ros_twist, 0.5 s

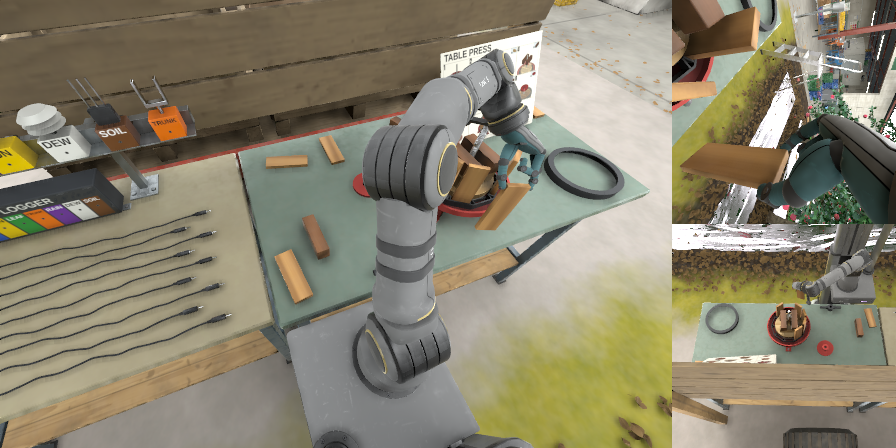R 236 -337 238, -56 24 -79, -36 -93 -4, 28, tips 13 12 105, 13 68 105, 5 38 53. Base. Camera 7 133 638, 54 -20 -82, -34 -94 0

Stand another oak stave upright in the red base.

twist: {linear: {x: 0.098, y: -0.116, z: 0.008}, angular: {x: -0.01, y: -0.16, z: 0.60}}
gripper: {position: 0.013}
thumb: {thumb_x: 0.000, thumb_y: 0.000, thumb_z: 0.000}
index: {index_x: 0.000, index_y: 0.000, index_z: 0.000}
middle: {middle_x: 0.000, middle_y: 0.000, middle_z: 0.000}
cmd_vel: {linear: {x: 0.000, y: 0.000}, angular: {z: 0.000}}
